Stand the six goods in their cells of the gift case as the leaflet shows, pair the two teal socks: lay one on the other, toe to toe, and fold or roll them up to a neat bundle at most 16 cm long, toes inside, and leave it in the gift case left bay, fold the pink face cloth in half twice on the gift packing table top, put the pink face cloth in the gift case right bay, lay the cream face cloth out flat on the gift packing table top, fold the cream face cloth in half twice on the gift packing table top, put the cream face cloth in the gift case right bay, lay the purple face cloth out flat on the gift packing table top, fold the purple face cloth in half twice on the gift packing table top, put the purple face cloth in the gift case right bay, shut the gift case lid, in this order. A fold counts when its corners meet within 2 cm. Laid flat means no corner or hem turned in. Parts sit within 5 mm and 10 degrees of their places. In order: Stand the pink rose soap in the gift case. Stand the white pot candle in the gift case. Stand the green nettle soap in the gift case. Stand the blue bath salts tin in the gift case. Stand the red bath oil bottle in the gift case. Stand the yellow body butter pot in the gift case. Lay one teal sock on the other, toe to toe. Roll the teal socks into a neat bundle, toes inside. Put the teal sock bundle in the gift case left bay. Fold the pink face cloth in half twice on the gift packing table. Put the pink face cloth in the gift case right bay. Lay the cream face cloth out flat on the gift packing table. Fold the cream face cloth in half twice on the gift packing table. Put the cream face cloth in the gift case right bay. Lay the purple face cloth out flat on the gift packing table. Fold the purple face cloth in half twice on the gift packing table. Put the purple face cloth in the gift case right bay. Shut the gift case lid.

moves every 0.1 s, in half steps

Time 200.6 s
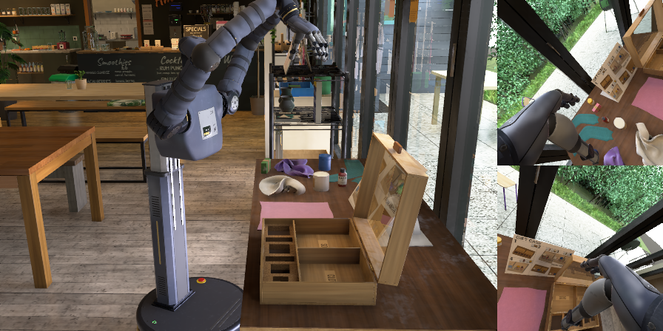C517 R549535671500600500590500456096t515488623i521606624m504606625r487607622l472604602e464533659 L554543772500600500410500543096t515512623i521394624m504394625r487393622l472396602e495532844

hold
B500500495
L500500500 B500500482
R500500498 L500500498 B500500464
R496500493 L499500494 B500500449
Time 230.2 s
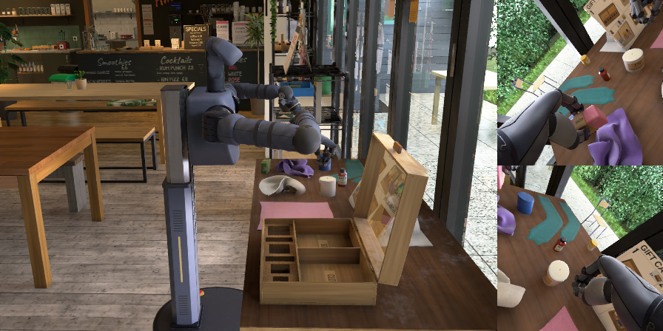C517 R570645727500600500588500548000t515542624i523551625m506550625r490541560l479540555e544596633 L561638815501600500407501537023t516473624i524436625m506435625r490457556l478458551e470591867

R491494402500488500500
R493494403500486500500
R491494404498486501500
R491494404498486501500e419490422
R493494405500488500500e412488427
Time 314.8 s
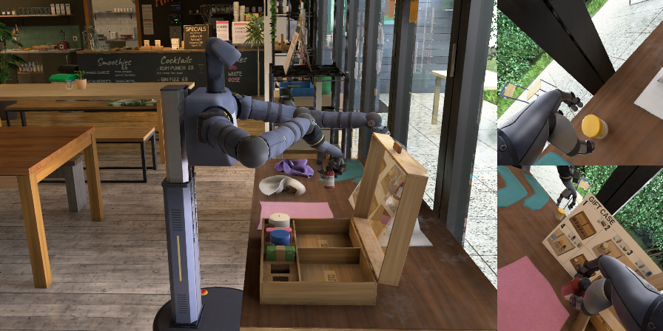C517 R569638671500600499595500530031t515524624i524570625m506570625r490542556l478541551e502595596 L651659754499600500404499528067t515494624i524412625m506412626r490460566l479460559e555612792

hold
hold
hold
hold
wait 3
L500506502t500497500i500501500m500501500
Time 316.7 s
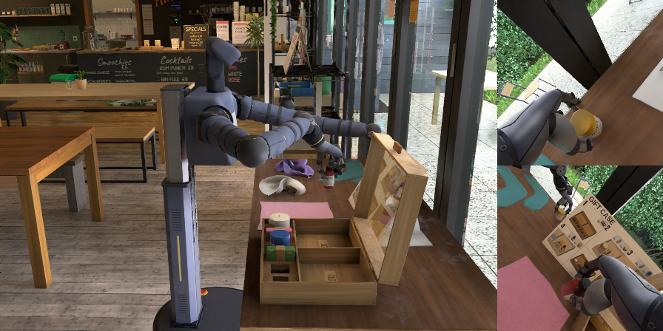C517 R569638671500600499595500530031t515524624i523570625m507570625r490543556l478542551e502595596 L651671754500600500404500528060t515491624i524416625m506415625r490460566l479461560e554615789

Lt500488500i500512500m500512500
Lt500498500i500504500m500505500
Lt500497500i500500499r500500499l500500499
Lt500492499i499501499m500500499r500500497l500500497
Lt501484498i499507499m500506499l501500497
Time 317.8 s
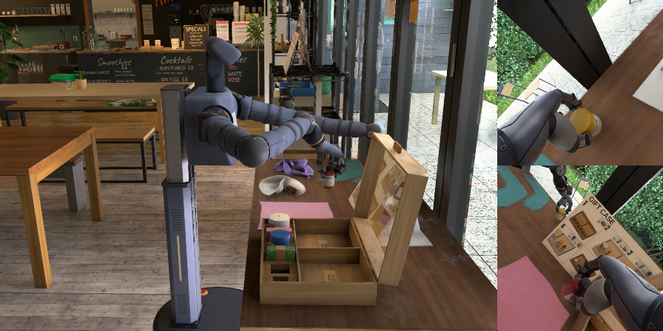C517 R569638671500600499595500530031t515524624i523570625m507570625r490543556l478542551e502595596 L651671754500600500404500528043t515482624i524424625m506424625r490460559l479460554e554615789

L500482500r500499497l500499498
L500464500
L498448500
L498432502t501486497r499499499l500499498
L496422501
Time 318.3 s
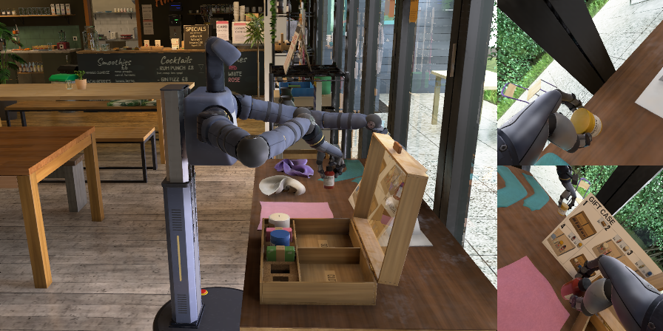C517 R569638671500600499595500530031t515524624i523570625m507570625r490543556l478542551e502595596 L651658754500600500404500528043t515482624i524424625m506424625r490459557l478459552e554612792

L484422501
L463432503500498500500r500498499
L444448508e485494572
L427470511500496502500e478502579
L417484511500496502500
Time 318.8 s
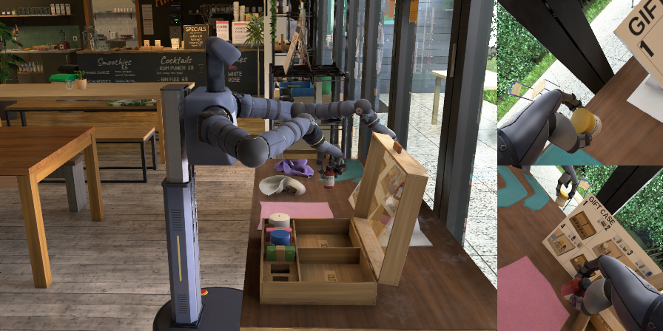C517 R569638672500600499595500530031t515524624i523570625m507570625r490543556l478542551e502595596 L638644756501600500403501525043t515482624i524424625m506424625r490457556l478458551e551609808

L415492511500496502500
L415492511
L415492511500498502500
L415492511500496502500
L415492509500496502500
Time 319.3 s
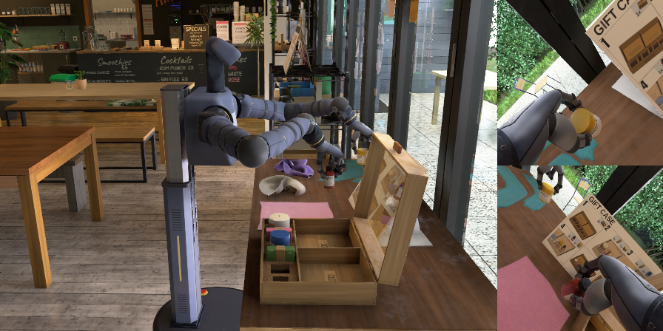C517 R569638672500600500595500530031t515524624i523570625m507570625r490543556l478542551e502595596 L615642759501600500402501522043t515482624i524424625m506424625r490457556l478458551e543612825

L415494509500496502500e470498543
L415492511e470492541
L415494511500498502500
L415494511500496502500
Ri499493498m499494498 L417492509
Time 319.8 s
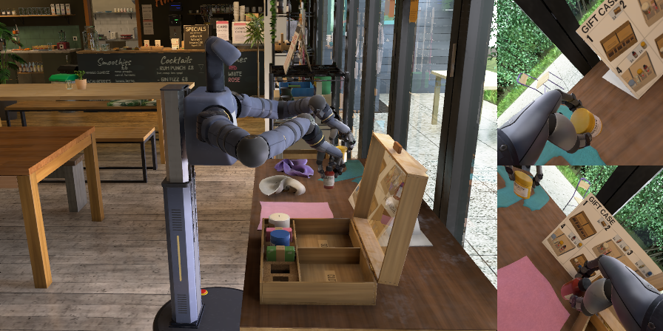C517 R569638672500600499595500530031t515524624i523570625m507570625r490543556l478542551e502595596 L592640762501600500402501519043t515482624i524424625m506424625r490457556l478458551e534612837

L417492509502496502500
L423494511
L433494508500498502500
L450494505500498502500
L467496502500498502500
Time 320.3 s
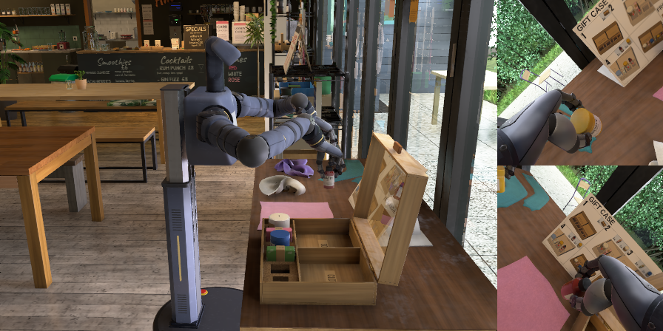C517 R569638672500600499595500530031t515524624i523570625m506570625r490543556l478542551e502595596 L575638764501600500401501517043t515482624i524424625m506424625r490457556l478458551e528611843

L482498501
hold
hold
hold
B500500498
B500500492
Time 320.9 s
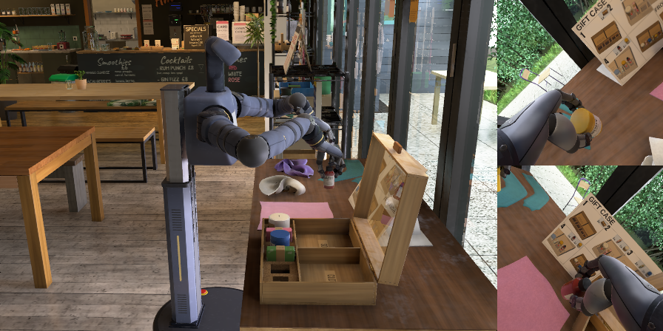C517 R569638671500600499595500530031t515524624i523570625m506570625r490543556l478542551e502595596 L573638764500600500401500516043t515482624i524424625m506424625r490457556l478458551e527611844

B500500483
B500500473
R499500496 B500500463
B500500455
L500500498 B500500448
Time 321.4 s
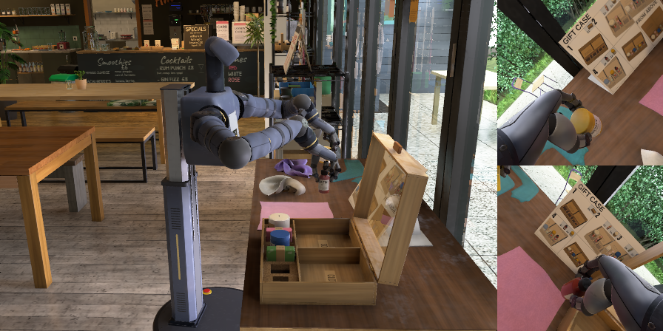C517 R563638661500600499598500521031t515524624i523570625m506570625r490543556l478542551e487595591 L576638753500600500403500525043t515482624i524424625m506424625r490457556l478458551e540611835

L500500498 B500500441
B500500435
R498498498t500514497i500493499 L498498498 B500500430
B500500425
B500500422
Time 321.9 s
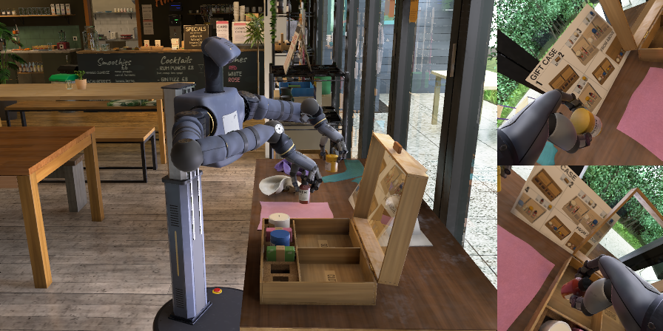C517 R544638636500600500600500497031t515524624i523570625m506570625r490543556l478542551e451595587 L579638722500600500412500548043t515481624i524424625m506424625r490457556l478458551e564611809

B500500420
B500500419
B500500418
B500500419
B500500421
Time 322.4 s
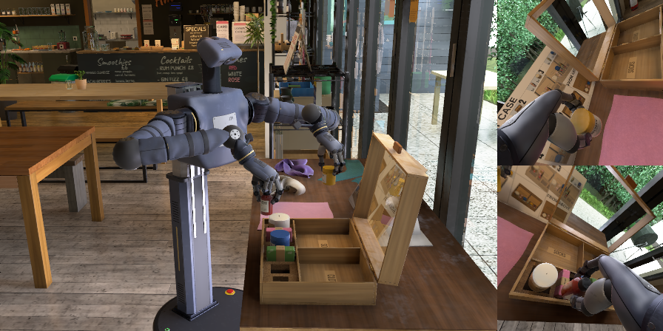C517 R508638611500600500594500465031t514524624i524570625m506570625r490543556l478542551e409595594 L570638681500600500433500574043t515481624i524424625m506424625r490457556l478458551e583611772

B500500425
B500500429
B500500435
B500500441
B500500447
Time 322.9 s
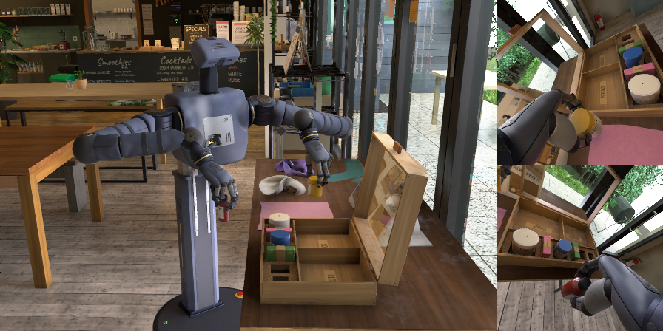C517 R476638601500600500581500442031t514524624i524570625m506570625r490543556l478542551e376595610 L553638652500600500454500589043t515481624i524424625m506424625r490457556l478458551e590611737

R501500501 B500500455
B500500463
B500500472
R502498501 B500500481
Rt502514496i498493498 L503500503 B500500491
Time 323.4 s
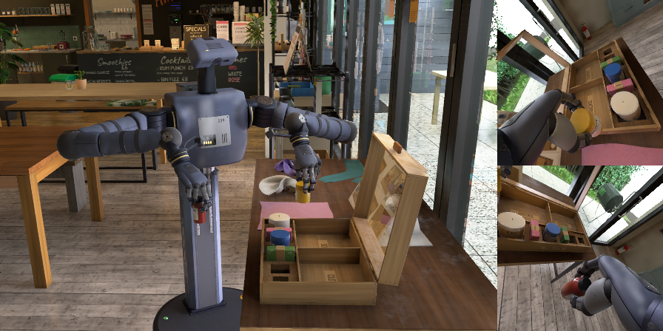C517 R460638599500600500573500432031t514524624i524570625m506570625r490543556l478542551e361595621 L543638640500600500466500594043t515481624i524424625m506424625r490457556l478458551e590611719

R504498501 B505500498
B517500501
L501500498 B528500501
B529500500
B519500500
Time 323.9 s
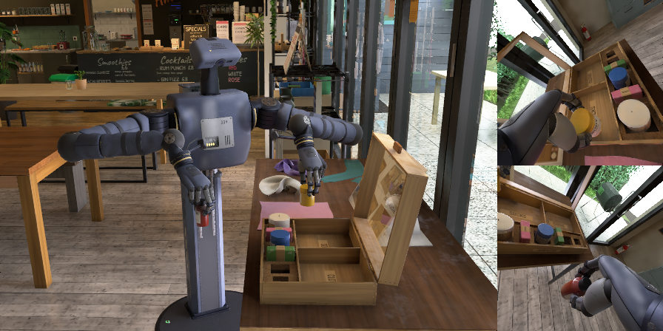C517 R464638590499600500573500431031t515524624i523570625m506570625r490543556l478542551e365595612 L547638631500600500466500594043t515481624i524424625m506424625r490457556l478458551e594611710

hold
hold
hold
hold
L505504491
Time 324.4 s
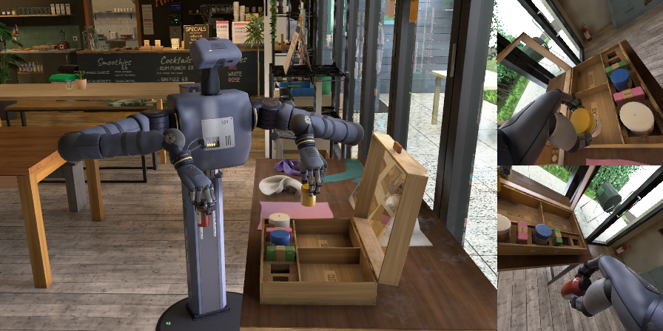C517 R464638590500600499573500431031t515524624i523570625m506570625r490543556l478542551e366595611 L547638631500600499466501594043t515481624i524424625m506424625r490457556l478458551e595611709

Lt502487498m500507498
hold
hold
hold
R503500497
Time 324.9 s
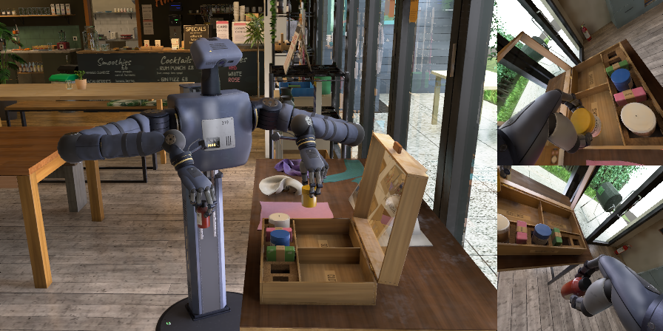C517 R464638589499600500573500431031t515524624i523570625m506570625r490543556l478542551e366595611 L548638630500600500466500594043t516482624i524424625m507425625r490457556l478458551e595611709

R509502492
R517500488
R529500480
R540502470t500513497
R552504462 Lt500486498
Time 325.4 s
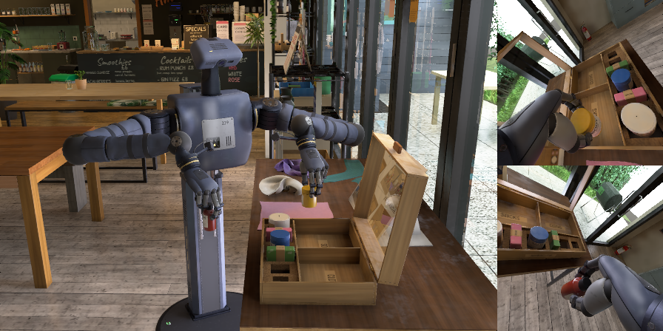C517 R471639584499600500573500431031t515524624i523570625m506570625r490543556l478542551e372595607 L548638630500600500466500594043t516482624i524424625m507425625r490457556l478458551e595611709

R559504456500498500500
R561504454
R561504454
R559502456e562498478
R559502456498498499500e565496481
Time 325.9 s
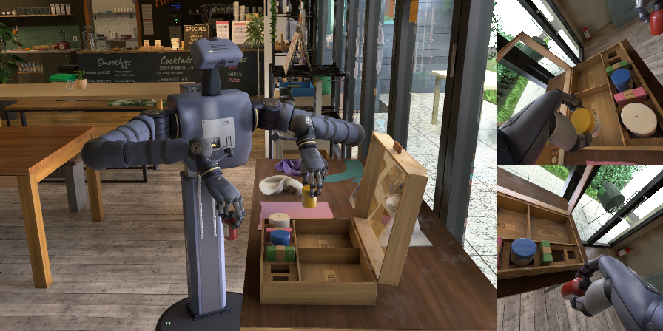C517 R487640572499600501573501432031t515524624i523570625m506570625r490543556l478542551e389596599 L548638630500600500466500594043t516482624i524424625m507425625r490457556l478458551e595611709

R561502454e565500483
R561504454e565500486
R561504454
R561502454
R559502456
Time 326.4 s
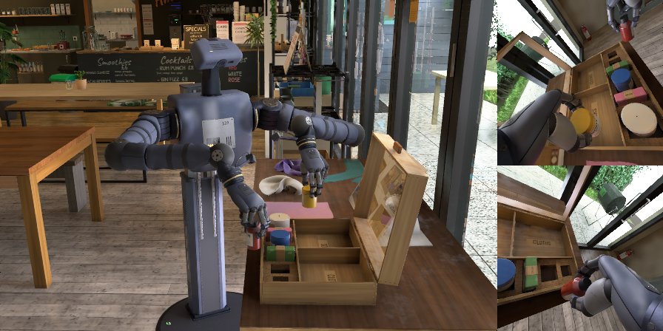C517 R504641559499600500574501433031t514524624i523570625m506570625r490543556l478542551e408596596 L548638630500600500466500594043t516482624i524424625m507425625r490457556l478458551e595611709

R559504456498498499500
R561508454
R558514457
R542534470
R524556481
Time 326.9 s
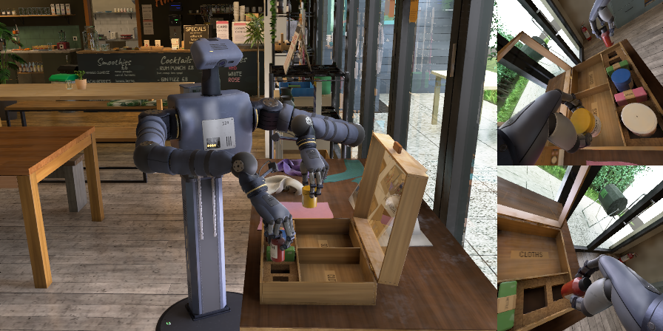C517 R519646548499600500575501434031t514524624i523570625m506570625r490543556l478542551e427599597 L548638630500600500466500594043t516482624i524424625m507425625r490457556l478458551e595611709

R508560491
R501550498e502520504
R498536499e497512503
R500522500
hold
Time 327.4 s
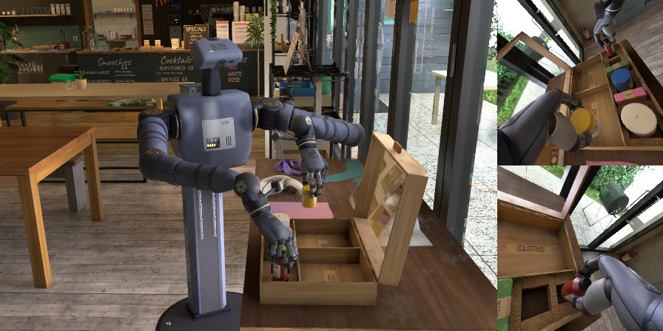C517 R520658547500600500575500434031t514524624i523570625m506570625r490543556l478542551e430605598 L548638630500600500466500594043t516482624i524424625m507425625r490457556l478458551e595611709

hold
hold
hold
Lt499486498
R500500500
R500502500
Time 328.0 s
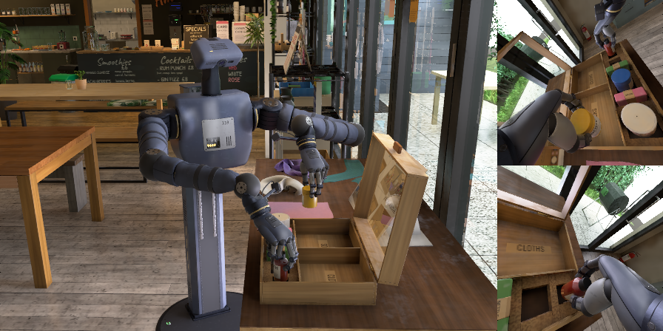C517 R520658546500600500575500434031t514524624i523570625m506570625r490543556l478542551e430605598 L548638630500600500466500594043t514482624i524424625m507425625r490457556l478458551e595611709

R499506502
R499508502
R500512500 Lt502486498
R500514500
R499514502
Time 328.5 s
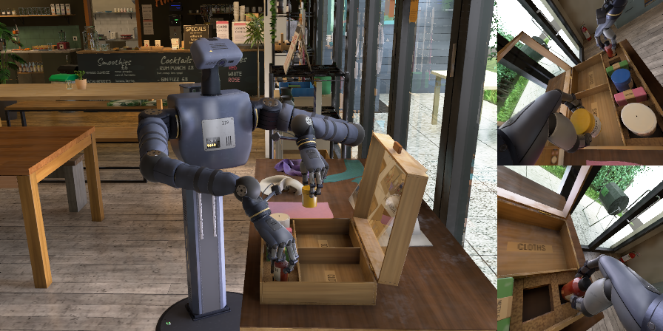C517 R520661547500600500575500434031t514524624i523570625m506570625r490543556l478542551e430606598 L548638630500600500466500594043t515482624i524424625m507425625r490457556l478458551e595611709

R498520499
R500516497
R500512500
R499506502
R500504500
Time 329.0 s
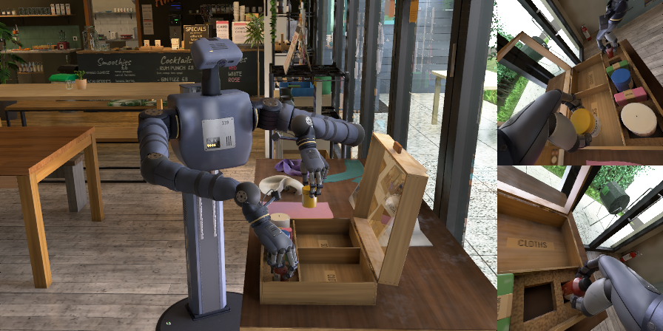C517 R520664547500600500575500434031t514524624i523570625m506570625r490543556l478542551e430608598 L548638630500600500466500594043t515482624i524424625m507425625r490457556l478458551e595611709

hold
hold
hold
R498502499t500507499i500497499m500497499
Rt500499500i500499500m500499500
Rt500499500i500502500m500502500
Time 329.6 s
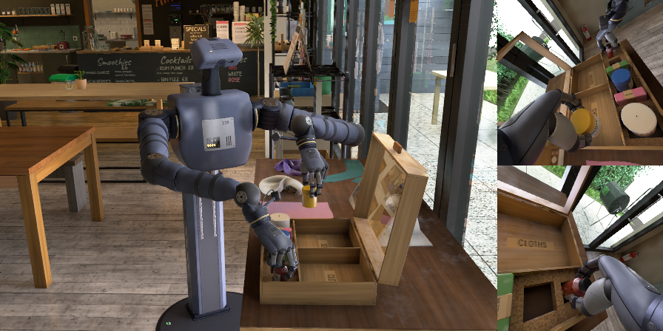C517 R520665547500600500575500434033t515522624i523570625m506570625r490543556l478542551e430608599 L548638630500600500466500594043t515482624i524424625m507425625r490457556l478458551e595611709

Rt500498500i500503500m500503500
Rt500497500i500504500m500505500
Rt500493500i500507500m500508500r500499502l500499501
Rt500493500r500498506l501498505
Rr500499504l500499503
